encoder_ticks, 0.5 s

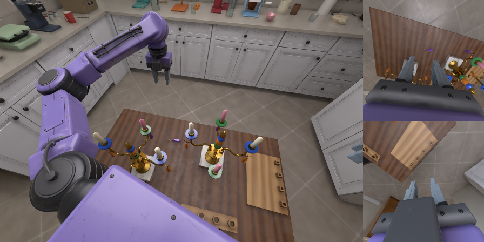R joints 128 61 57 93 -37 -110 -6, 526 -361 403, -1 0 -100, 93 -36 -1, 34. L joints 94 63 100 91 -40 -131 -85, 533 359 403, -1 0 -100, 32 -95 0, 42. Torso joints 823. Base. Head 29 54. Camera 124 35 808, 51 28 -82, 48 -88 0
3505,2738,2692,3105,1629,798,1977,34,3118,2762,3188,3089,1589,562,1082,42,823,0,0,2048,2373,2666

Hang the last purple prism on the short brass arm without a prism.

3495,2728,2693,3090,1629,803,1969,34,3115,2753,3188,3074,1583,565,1075,42,823,-62,0,2045,2372,2666
